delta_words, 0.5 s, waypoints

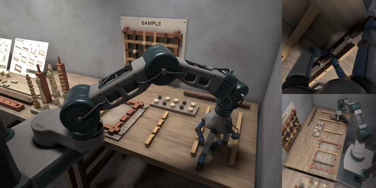R 256 583 633, -18 98 10, -86 -20 48, 22, tips 0 -21 157, 124 0 138, 0 21 157, -124 0 138. Base. Camera 1410, -1 48 87, 100 3 0

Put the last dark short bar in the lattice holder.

R down 3 tipaway 0 close 9t500504500i500500500m500495500r500500500 B500500500
